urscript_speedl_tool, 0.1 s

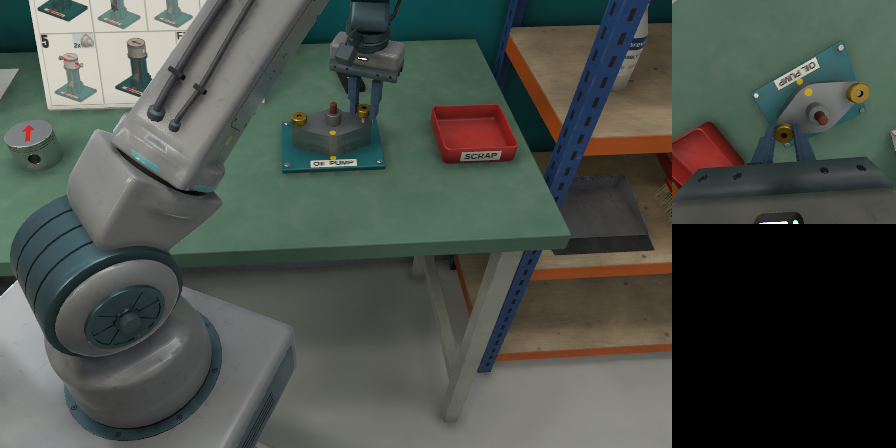R 50 543 788, -1 100 0, -94 -1 34, 25. Base. Camera 625, 0 73 69, 100 0 0

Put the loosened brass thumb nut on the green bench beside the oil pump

speedl(in_tool([-0.001, 0.012, -0.008, 0.00, 0.00, 0.00]), a=5)
rq_move(255)
set_base([0.000, 0.000, 0.00])
